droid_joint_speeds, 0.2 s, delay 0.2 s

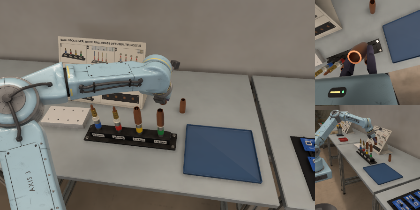R joints -34 52 -87 104 59 72 102, 605 -157 210, 48 -14 -87, -27 -96 1, 27. Torso joints 505. Base. Camera 48 -173 717, 71 6 -70, 6 -100 -3

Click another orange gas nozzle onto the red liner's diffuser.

[-0.62, -0.03, -0.23, 0.15, -0.17, 0.01, 0.26, 1.00, 0.000, 0.000, 0.000, 0.00]
